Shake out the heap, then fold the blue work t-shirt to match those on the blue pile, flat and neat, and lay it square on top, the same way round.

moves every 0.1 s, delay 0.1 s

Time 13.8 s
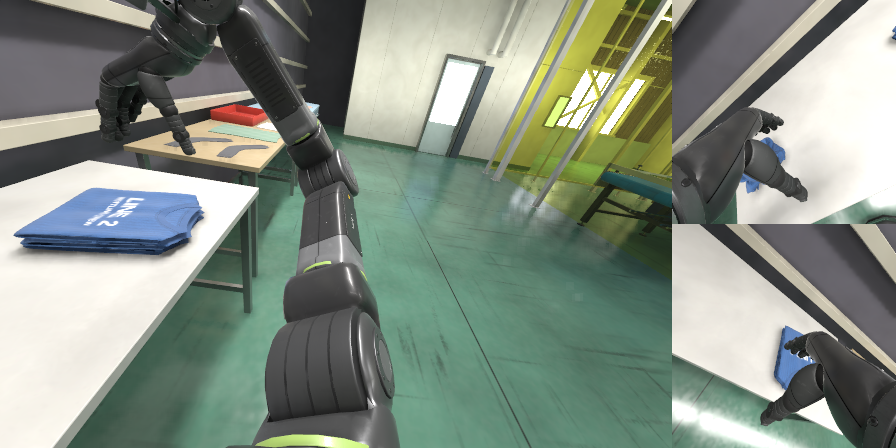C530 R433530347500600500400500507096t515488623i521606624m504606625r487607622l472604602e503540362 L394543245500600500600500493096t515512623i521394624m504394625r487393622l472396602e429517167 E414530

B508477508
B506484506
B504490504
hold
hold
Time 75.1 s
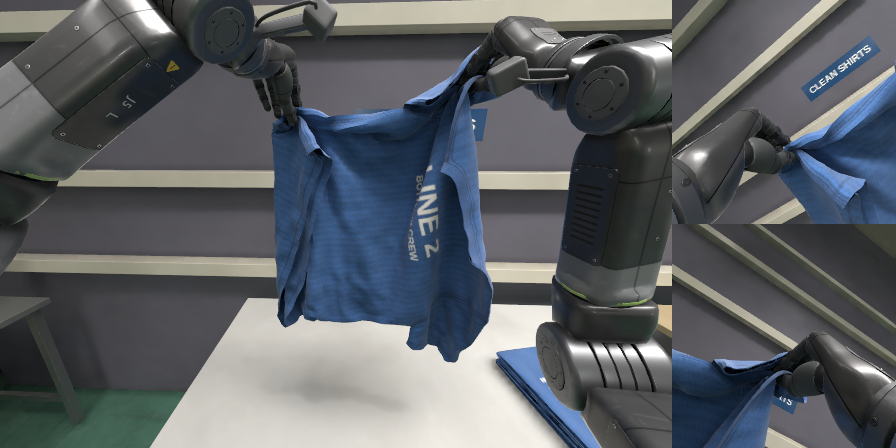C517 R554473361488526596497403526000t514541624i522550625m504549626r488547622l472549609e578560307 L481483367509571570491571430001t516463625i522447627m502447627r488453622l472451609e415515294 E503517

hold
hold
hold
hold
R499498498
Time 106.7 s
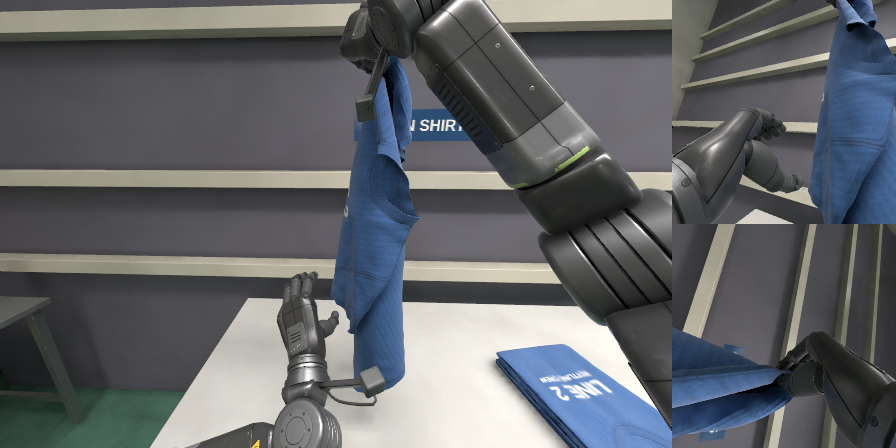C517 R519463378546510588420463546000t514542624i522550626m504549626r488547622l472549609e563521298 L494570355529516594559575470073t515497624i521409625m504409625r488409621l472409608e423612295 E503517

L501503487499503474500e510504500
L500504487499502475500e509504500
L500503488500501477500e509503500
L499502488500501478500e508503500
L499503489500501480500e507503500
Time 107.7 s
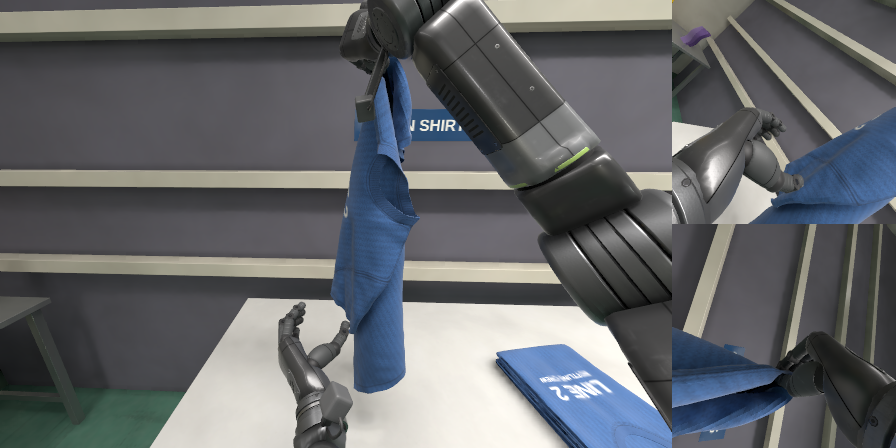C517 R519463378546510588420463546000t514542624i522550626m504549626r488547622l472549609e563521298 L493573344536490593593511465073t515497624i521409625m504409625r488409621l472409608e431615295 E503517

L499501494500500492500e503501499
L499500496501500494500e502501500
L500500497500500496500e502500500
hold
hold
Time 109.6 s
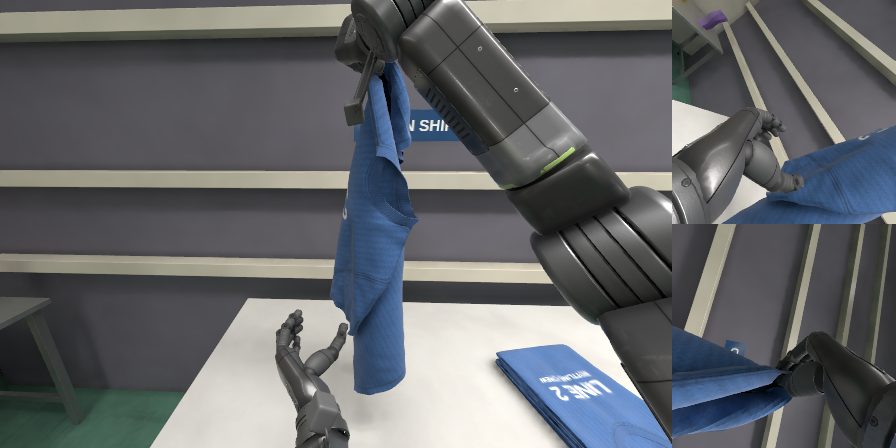C517 R517464377553510584423463552000t514542624i522550626m504549626r488547622l472549609e560520298 L492574342535486593594500465073t515497624i521409625m504409625r488409621l472409608e431615295 E503517

R492503497500507500500
R493503497500507500500
R492503496500507500500e487493496
R492503496500508500500e488492494
R492502496500508500500e486492493
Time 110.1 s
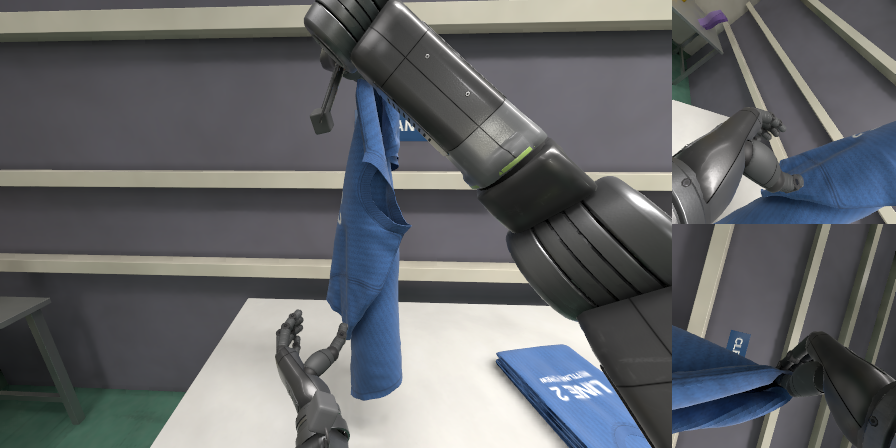C517 R513467376564510576431463562000t514542624i522550626m504549626r488547622l472549609e553517297 L492574342535486593594500465073t515497624i521409625m504409625r488409621l472409608e431615294 E503517

R492503496500507500500e486494494
R492503496500507500500e485494494
R493503497500507500500e485494494 L501499499
R493503497500507500500e484495494
R493504497500507500500e482496494
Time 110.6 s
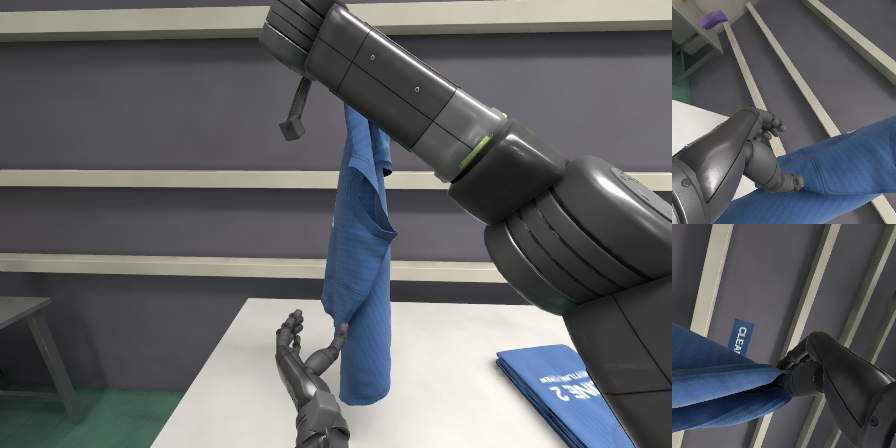C517 R509469374574510567440463571000t514542624i522550626m504550626r488547622l472549609e545514293 L492574343535486593594500465073t515497624i521409625m504409625r488409621l472409608e432615295 E503517

R492503497501507500500e481496493
R493502496501507500500e481496492
hold
R500499497500501500500
hold
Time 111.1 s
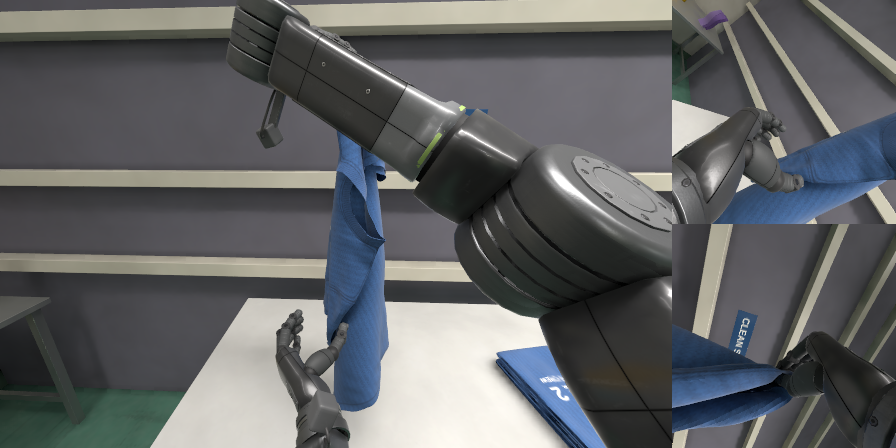C517 R506470373579510560447463576000t514542624i522550626m504550626r488547622l472549609e539512291 L492574343535486593594500465073t515497624i521409625m504409625r488409621l472409608e432615295 E503517

hold
hold
hold
hold
hold
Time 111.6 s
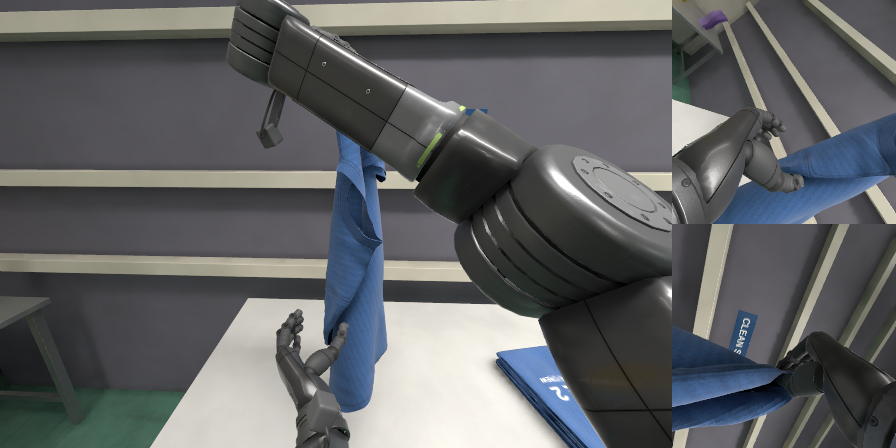C517 R506471373579510560447463576000t514542624i522550626m504550627r488547622l472549609e538512291 L492574343535486593594500465073t515497624i521409625m504409625r488409621l472409608e432615295 E503517

hold
hold
hold
hold
hold
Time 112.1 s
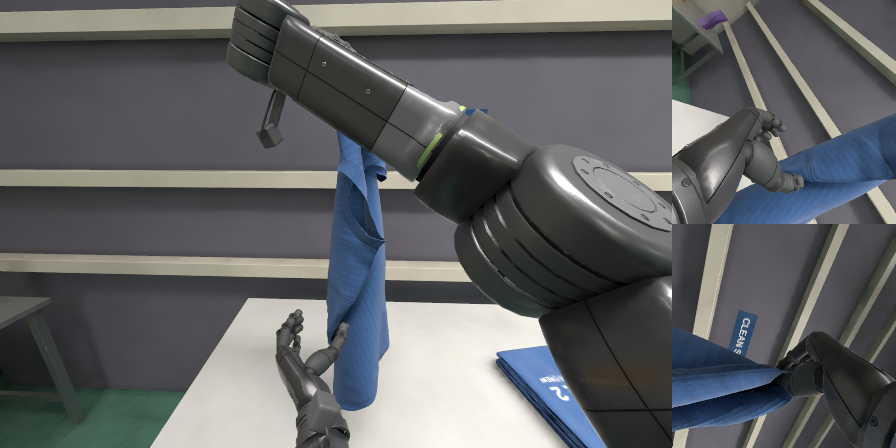C517 R506471373579510560447463576000t514542624i522550626m504550627r488547622l472549609e538512291 L492574343535486593594500465073t515497624i521409625m504409625r488409621l472409608e432615295 E503517

hold
hold
hold
hold
hold
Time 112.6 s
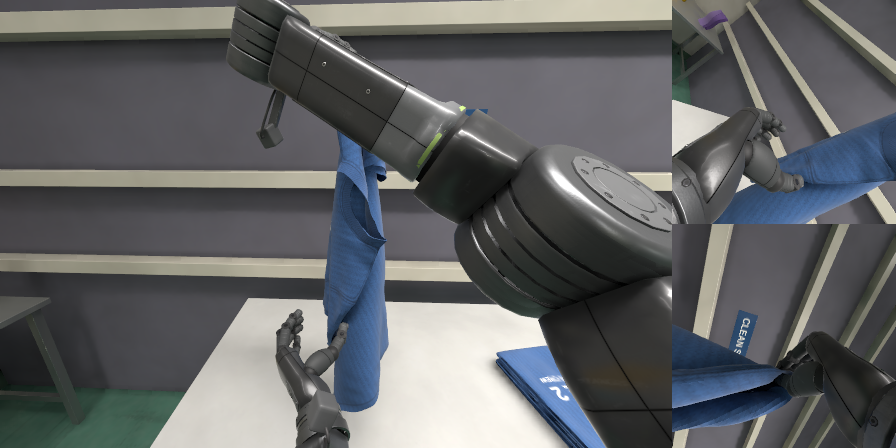C517 R506471373579510560447463576000t514542624i522550626m504550627r488547622l472549609e538512291 L492574343535486593594500465073t515497624i521409625m504409625r488409621l472409608e432615295 E503517

hold
hold
hold
hold
hold
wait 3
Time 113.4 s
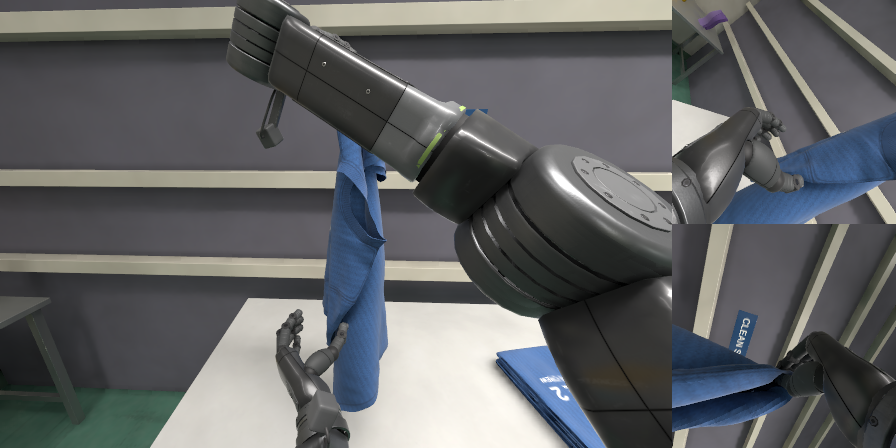C517 R506471373579510560447463576000t514542624i522550626m504550627r488547622l472549609e538512291 L492574343535486593594500465073t515497624i521409625m504409625r488409621l472409608e432615295 E503517

hold
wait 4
L506501502501500500500t500497500i500502500m500502500r500503500l500503501e505506496
L511502506502501499500t500491500i500508500m500508500r500508500l500508501e510512491
L513503507502502499500t500487500i500512500m500512500r500512500l500510500e512514489
L513503507t500498500i501500500m500501500r500505500l500502499e512512490
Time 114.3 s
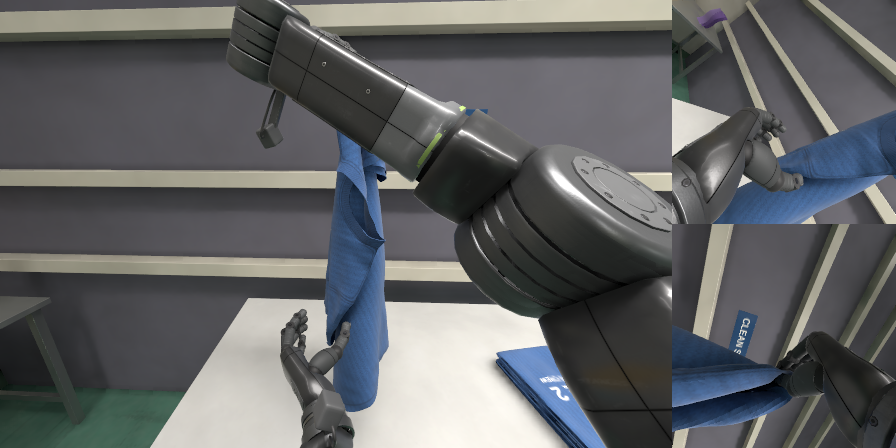C517 R506471373579510560447463576000t514542624i522550626m504550627r488547622l472549609e538512291 L495574345535484592593500464062t515492624i521414625m504415625r488414621l473416611e435619292 E503517

L513503507502501500500t500488499i500505499m500502499r500505500l500502498e510507494
L513502508502502499500t500499500i500503500m500503500r500502500l500497499
L511503508t500497500i500505500r500503500l500502500
L509502509501501500500t500495500i500503500m500501500
L507500511t501480496i500510499m500504499
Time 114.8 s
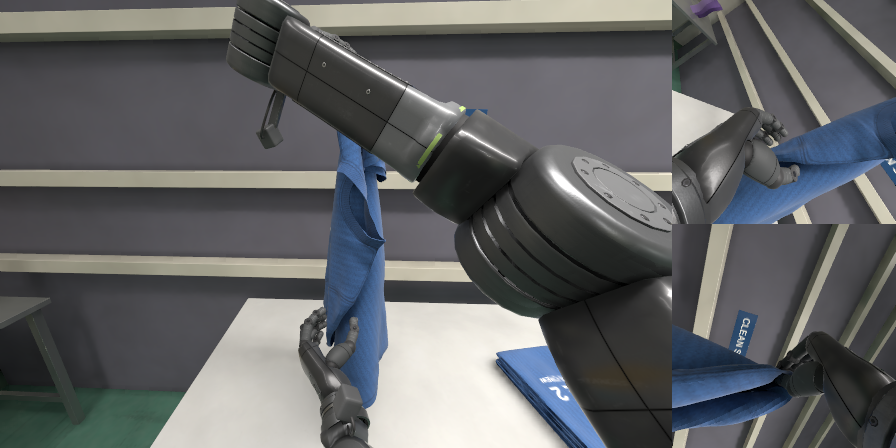C517 R506471373579510560447463576000t514542624i522550626m504550627r488547622l472549609e538512291 L501576350537481591592499462048t515484624i521421625m504421625r488421621l473419609e440621290 E503517

L504498513t500496500i500503500m500502500
L503497514t499508501i500498500
L503497514e501494507
L503497513e501493507
L502498514
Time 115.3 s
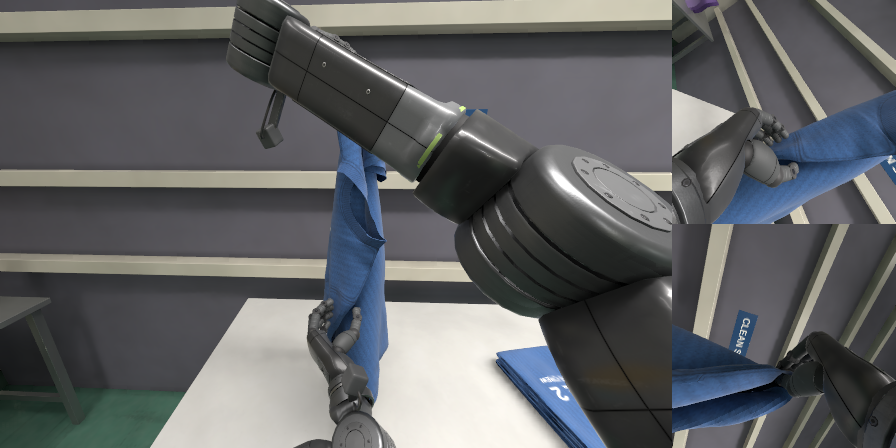C517 R506471373579510560447463576000t514542624i522550626m504550627r488547622l472549609e538512291 L504576358538481591592500461045t515483624i521423625m504423625r488422621l473420609e441618293 E503517

L502497514
L503498512
L502498507
hold
hold
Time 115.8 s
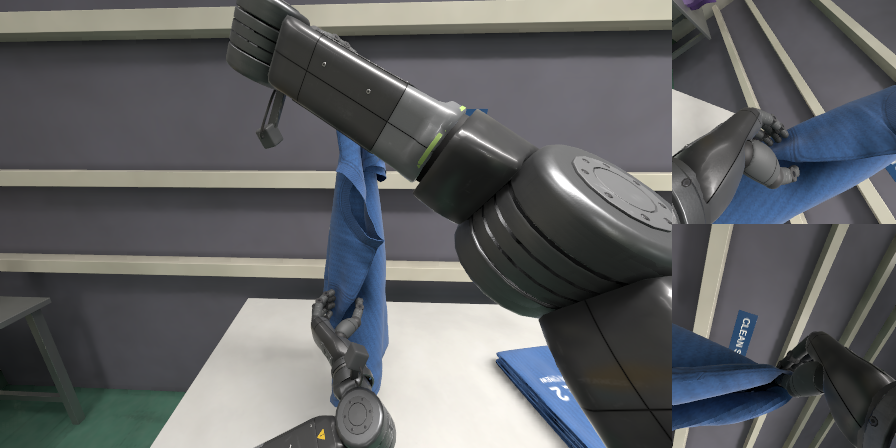C517 R506471373579510560447463576000t514542624i522550626m504550627r488547622l472549609e538512291 L504575364538481591592500461046t514484624i521422625m504423625r488422621l473420609e442617294 E503517

R500498498
hold
hold
hold
hold
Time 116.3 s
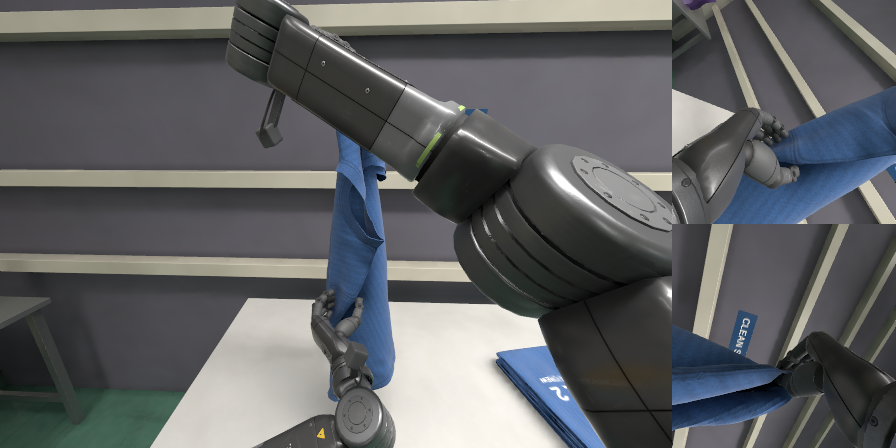C517 R506470373579510560447463576000t514542624i522550626m504550627r488547622l472549609e538512291 L504575364538481591592500461046t515484624i521422625m504423625r488422621l473420609e442617294 E503517

hold
hold
hold
hold
hold
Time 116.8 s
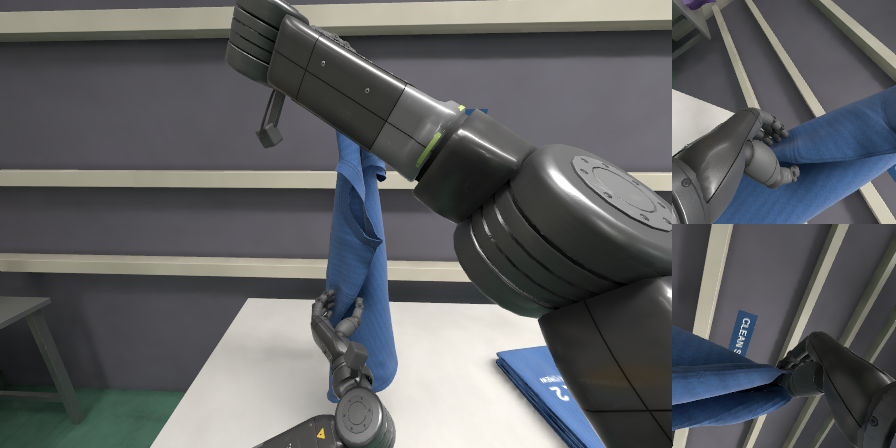C517 R506470373579510560447463576000t514542624i522550626m504550627r488547622l472549609e538512291 L504575364538481591592500461046t515484624i521422625m504423625r488422621l473420609e442617294 E503517

hold
hold
hold
hold
hold
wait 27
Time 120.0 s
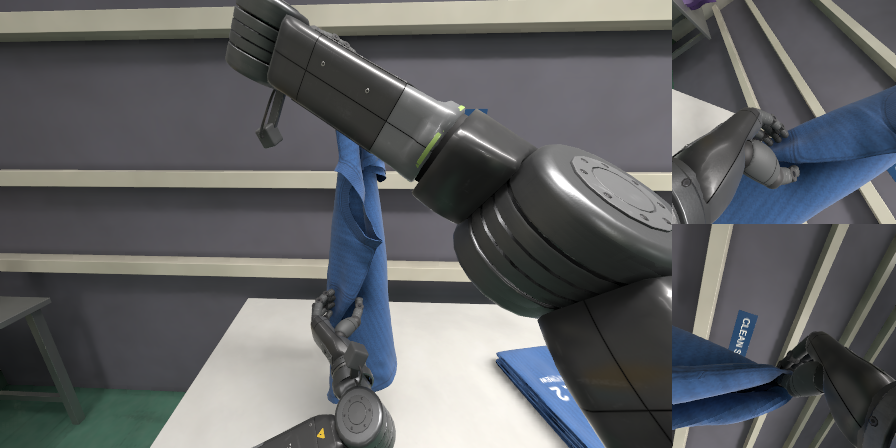C517 R506470373579510560447463576000t514542624i522550626m504550627r488547622l472549609e538512291 L504575364538481591592500461046t515484624i521422625m504423625r488422621l473420609e442617295 E503517

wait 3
L502500503
L504501506
L504501508
Rm502485491 L504500508
L504500508
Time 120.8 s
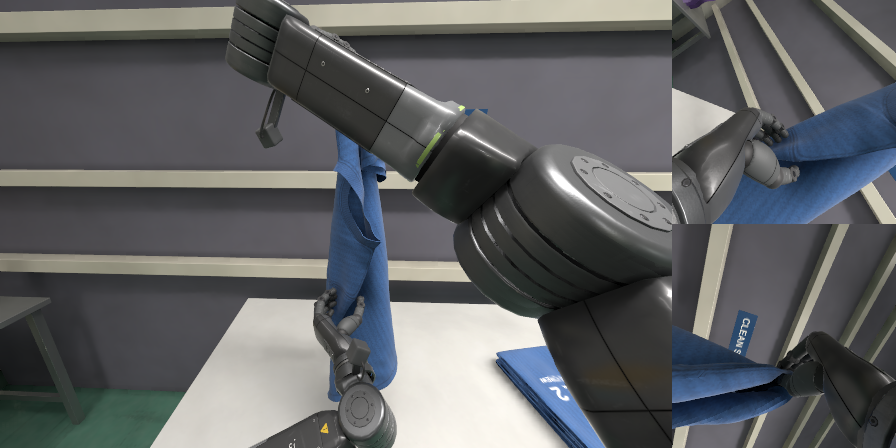C517 R506470373579510560447463576000t514542624i522550626m504550627r488547622l472549609e538512291 L505576367538481591592500461046t515484624i521422625m504423625r488422621l473420609e444616295 E503517

L503501507e502496504
L502501504
hold
L501498499
hold
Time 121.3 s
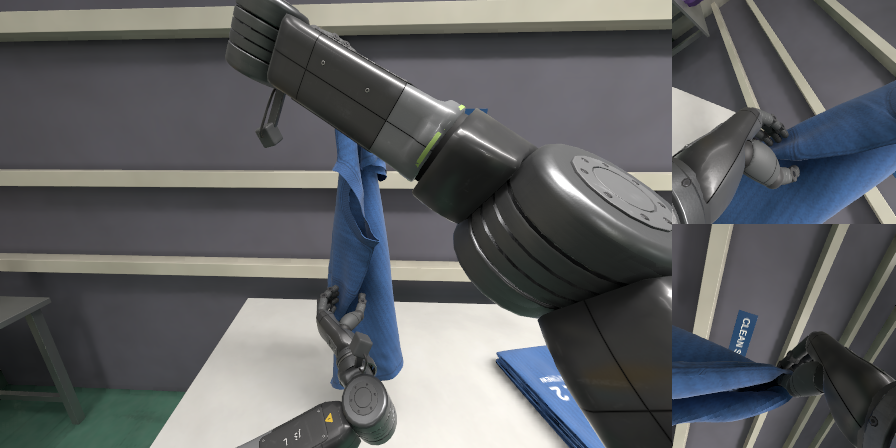C517 R506470373579510560447463576000t514542624i522550626m503550627r488547622l472549609e538512290 L506577370538481591592500462046t515484624i521422625m504423625r488422621l473420609e444615296 E503517

hold
hold
Lt500499500
Lt500494500i500504500m500505500r500505500l500504500
hold
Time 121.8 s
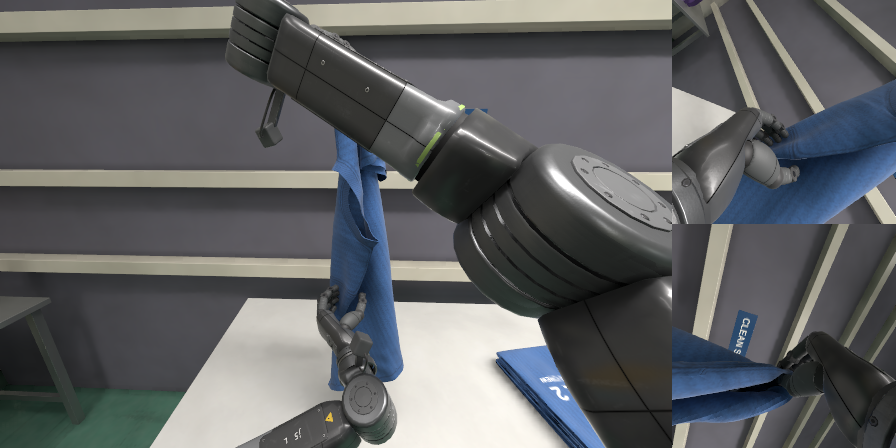C517 R506470373579510560447463576000t514542624i522550626m503550627r488547622l472549609e538512290 L507576370538481591592500461046t515483624i521423625m504423625r488422621l473420609e444615296 E503517

Lt500495500i500504500m500505500r500505500l500504500
Lt500496500i500504500m500505500r500505500l500504500
Lt500496500i500504500m500505500r500505500l500505500
Lt500496500i500504500m500505500r500505500l500505500
Lt500495500i500504500m500505500r500505500l500505500
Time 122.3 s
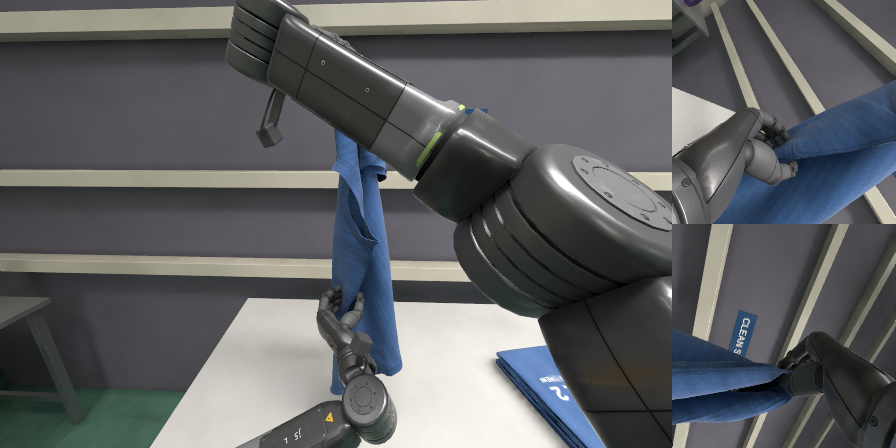C517 R506470373579510560447463576000t514542624i522550626m503550627r488547622l472549609e538512291 L507576370538481591592500461030t515476625i521430625m504431625r488431621l472428609e444615296 E503517

Lt500495500i500504501m500505500r500505500l500505500
Lt500495500i500504501m500505500r500505500l500505500
Lt500495500i500505500m500505500r500505500l500505500
Lt500495500i500507500m500505500r500505500l500505500
Lt500495500i500507500m500505500r500505500l500505500
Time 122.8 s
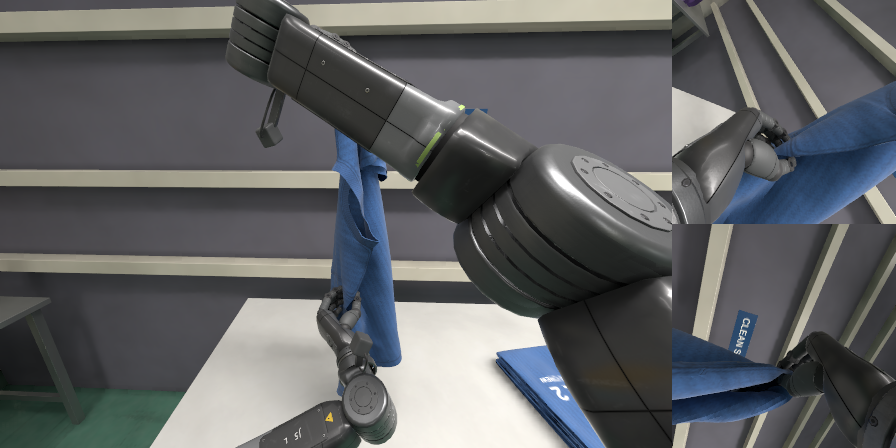C517 R506470373579510560447463576000t514542624i522550626m503550627r488547622l472549609e538512291 L507576370538481591592500461016t515469625i521436626m504439626r488439622l472436609e444615296 E503517

Lt500495500i500506500m500506500r500505500l500505500
Lt500494500i500507500m500506500r500505500l500506500
Lt500494499i500507499m500506499r500505500l500506500
Lt500493499i500508499m500506499r500505500l500506500
Lt500495499i500508498m500507499r500505500l501506500
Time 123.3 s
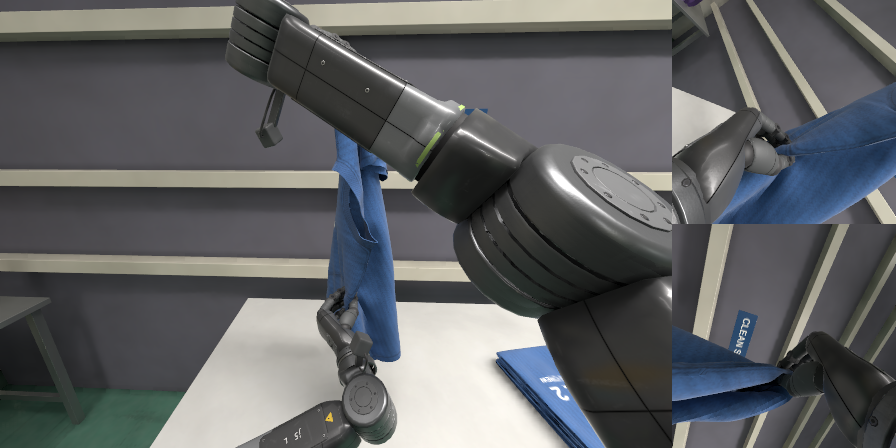C517 R506470373579510560447463576000t514542624i522550626m503550627r488547622l472549609e538512290 L507576370538481591592500461003t515464625i521445626m504446626r488447622l472445609e444615296 E503517

Lt500497499i500508498r500505500l501506500
Lt501484495i499509497m500504497r500504500
Lt503467487i498517493m501508495
Lt506454476i497524488m501512493
Lt507454473i497526486m501514492
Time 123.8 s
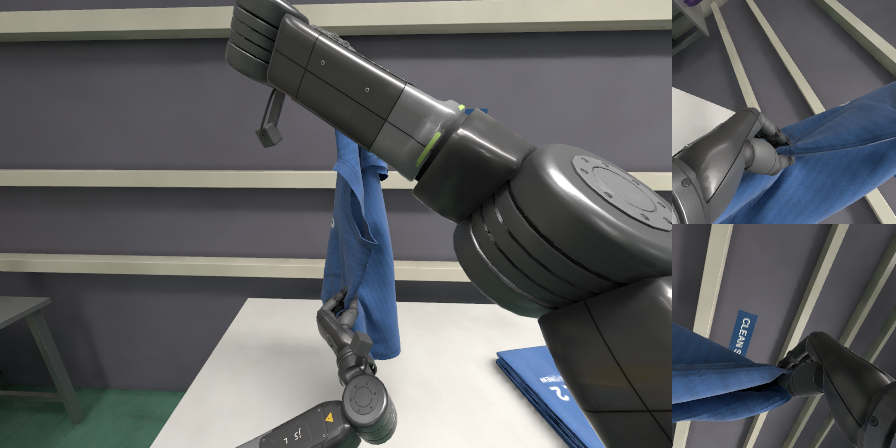C517 R506470373579510560447463576000t514542624i522550626m503550627r488547622l472549609e538512290 L507576370538481591592500461001t515463625i520448626m504448626r488452622l473451610e444615296 E503517

Lt507454473
hold
hold
Lt506456474
Li496528486
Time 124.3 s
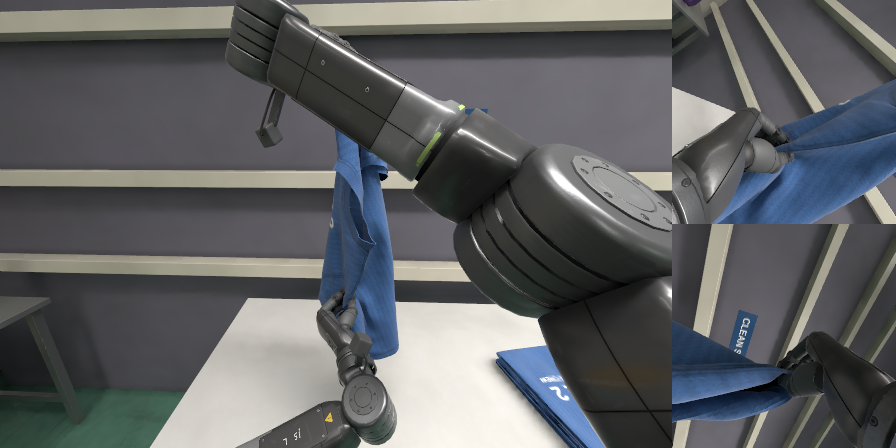C517 R506470373579510560447463576000t514542624i522550626m503550627r488547622l472549609e538512290 L506577370538481591592500461000t515461625i522447626m502448626r488453622l473452609e444615296 E503517

hold
hold
hold
hold
hold
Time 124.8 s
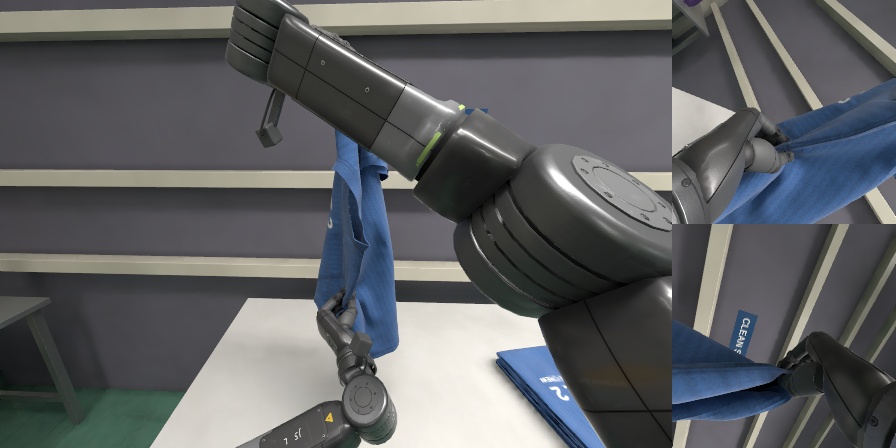C517 R506470373579510560447463576000t514542624i522550626m503550627r488547622l472549609e538512290 L506576370538481591592500461000t515461625i522447626m502448626r488453622l473452609e444615296 E503517

hold
hold
hold
hold
hold
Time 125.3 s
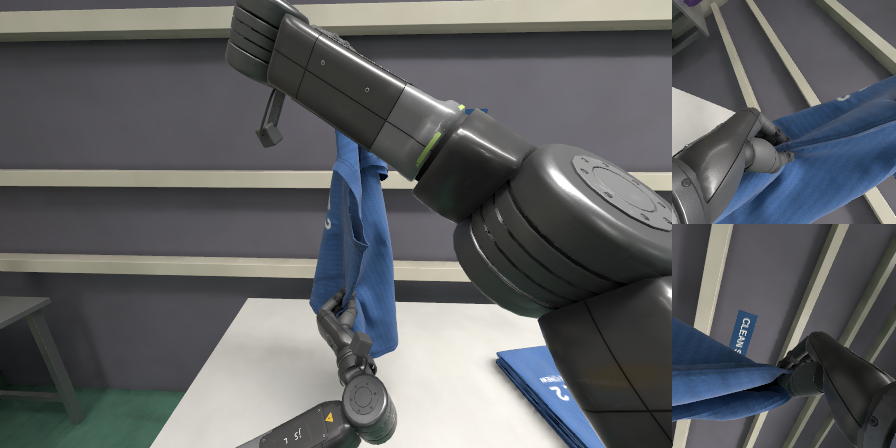C517 R506470373579510560447463576000t514542624i522550626m503550627r488547622l472549609e538512290 L507576370538481591592500461000t515461625i522447626m502448626r488453622l473452609e444615296 E503517

hold
hold
hold
hold
hold
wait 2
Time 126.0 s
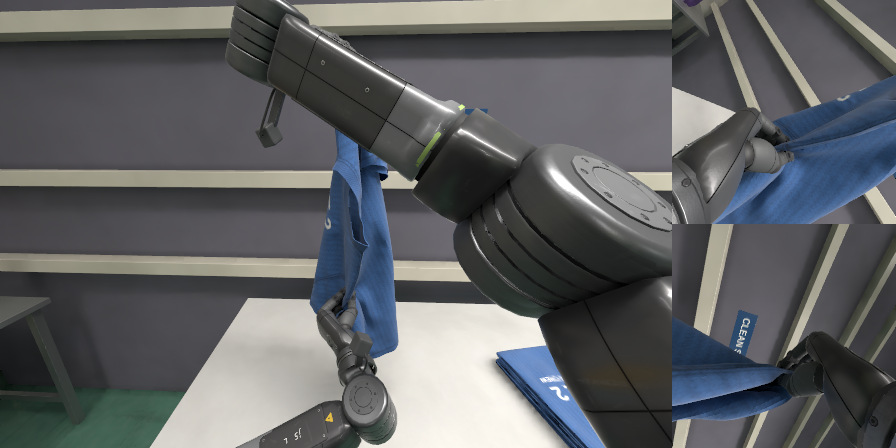C517 R506470373579510560447463576000t514542624i522550626m503550627r488547622l472549609e538512290 L507576370538481591592500461000t515461625i522447626m502448626r488453622l473452609e444615296 E503517

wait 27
R509498497501497505500e515497502 L488487499500500507500
R517497497502494510500e530495503 L475475499501500514500
R521497497503493512500e535495502 L470469498501500517500
R520498496503493513500e533498502 L470469498501500518500
R519498496502493513500 L470470498501500517500
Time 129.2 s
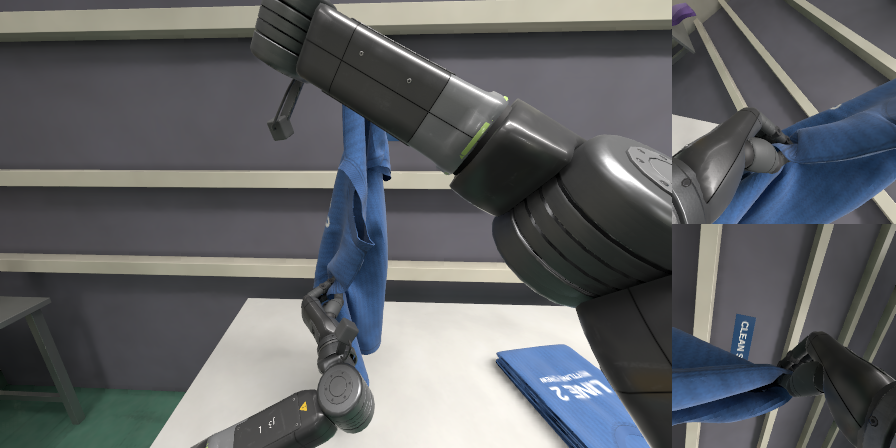C517 R512470373572518567446453570000t514542624i522550626m503550627r488547622l472549609e552510291 L496567370541488590590519461000t515461625i522447626m502448626r488453622l473452609e429609299 E503517

R520498497502493512500 L470470499501500517500t506456474
R520498497503494512500 L470470499501500517500e462475501
R521498497503494513500 L471470498502500517500e461473499
R521498497502493513500 L471470498502500517500e462474496
R521498496502493512500 L472470498501500517500e465471495
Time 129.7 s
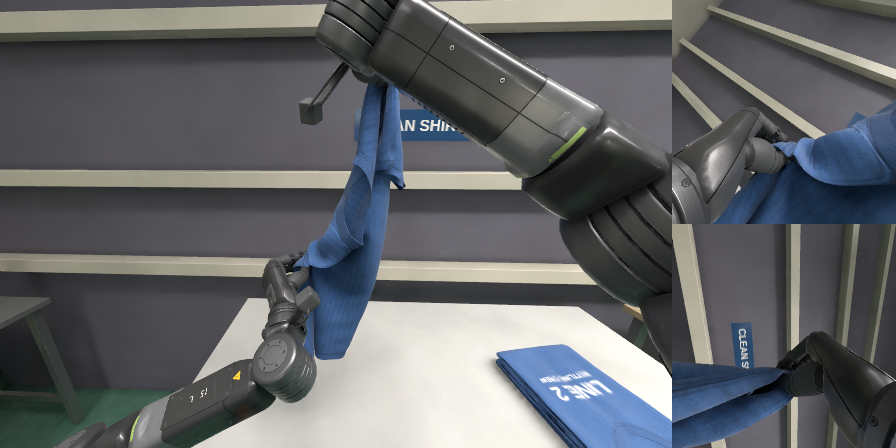C517 R522470372557530577451438561000t513542624i522550626m503550627r488547622l472549609e568514293 L480552370543500590579547462000t515460625i522447626m502448626r488453622l473452609e409596299 E503517

R521497495503494512500 L476464498501500516500e470468496
R522498494503494512500 L479459499501499516500m503514493e475467497
R522498495503494512500 L483457499501500516500e479466497
R523499495502494512500 L484456499501500516500t506456474e481465496
R522499495502493511500 L484455500501500516500e481465494
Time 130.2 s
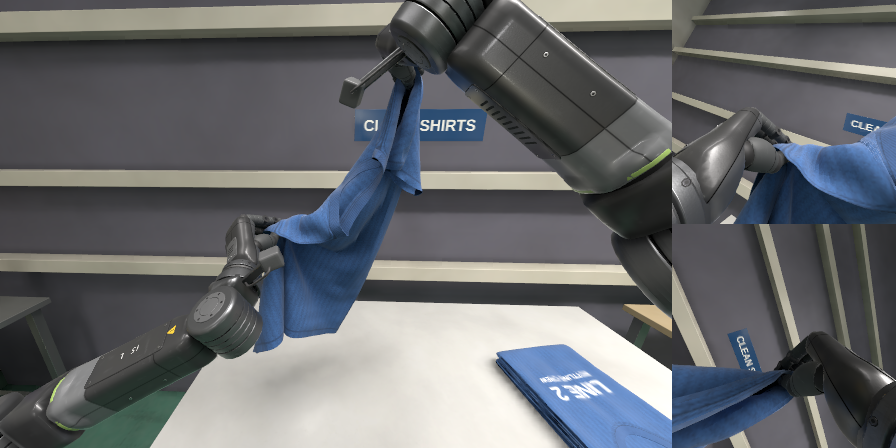C517 R533470371539537584460425552000t513543624i522550625m503550627r488547622l472549609e581520294 L468532370541512591561570463000t515460625i522447627m501450626r488453622l473452609e395578297 E503517

R522498494503493511500 L484455499501500516500m504513493e484466493
R522499494503494512500 L483455499501500516500e485466491
R522499494502494512500 L484456499501500516500
R522499495502493512500 L486456499501500517500
R522499495503493512500 L488455499501500517500
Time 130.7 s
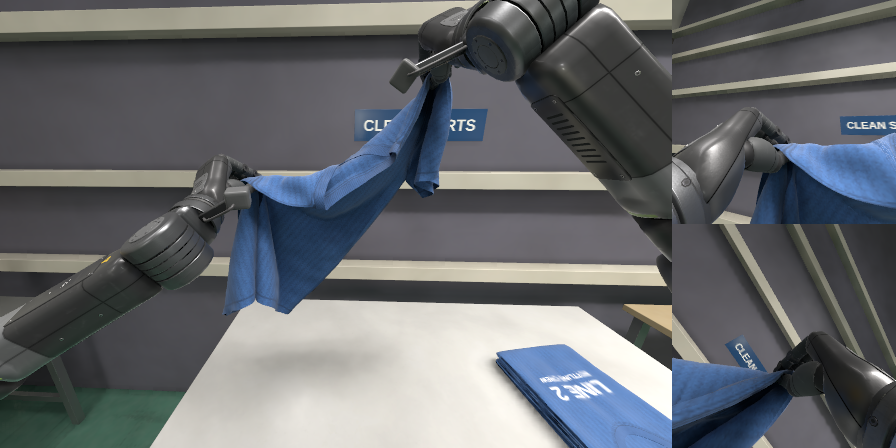C517 R543470369520540590471415544000t513543624i522550625m503550627r488547622l472549609e593528293 L459509371535523591537586464000t516460625i522447627m501450626r488453622l473452609e388560293 E503517

R520499495503494512500 L493454499501500516500
R519499495502494511500 L497453498501500516500e504466498
R518499494502494511500 L500452499502499516500e507463498
R518499493503494512500 L500453498501499516500
R518499493503493512500 L500453498501500517500
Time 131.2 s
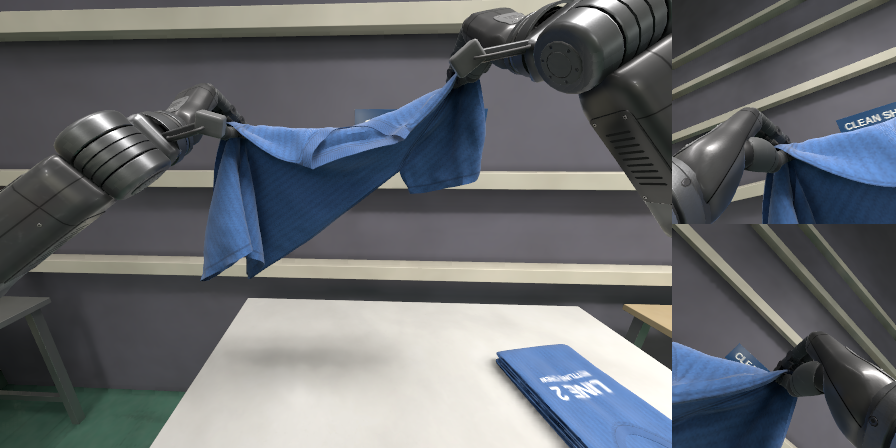C517 R553470367500538593486408537000t513543624i522550625m503550627r488547622l472549609e602537291 L455485371526531591510593466000t516460625i522446627m502451626r488453622l473452609e390541291 E503517

R517499495502494511500 L500457498501500516500
R510499496501496507500 L500473498501500510500
L500490498i496529485
hold
L498499499t505456474
